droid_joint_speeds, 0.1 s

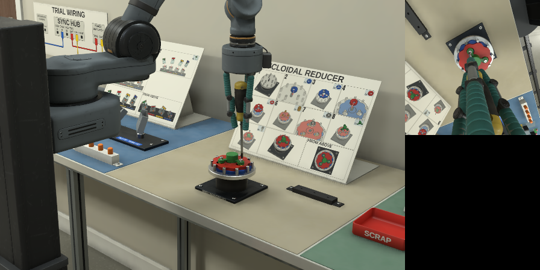R joints 15 3 22 128 -10 34 48, 488 -134 190, 1 -1 -100, -96 -27 0, 26. Torso joints 891. Base. Camera -650 -1079 655, 69 65 -32, 69 -72 1

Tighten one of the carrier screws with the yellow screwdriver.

[0.32, -0.46, -0.05, 0.08, -0.01, -0.10, -1.99, 1.00, 0.000, 0.000, 0.000, 0.00]
